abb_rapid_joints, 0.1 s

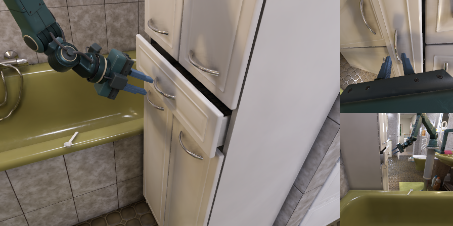R joints -36 50 116 38 -34 -46, 535 205 878, 87 0 -50, 50 0 87, 27. Camera 289 -387 1261, 39 70 -59, 89 -45 6
MoveAbsJ [-36.1,50.4,116.1,38.4,-34.4,-46.0], vmax, fine, tool0;
g_MoveTo 27.0;

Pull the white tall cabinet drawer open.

MoveAbsJ [-35.1,51.7,114.0,37.3,-34.2,-47.5], vmax, fine, tool0;
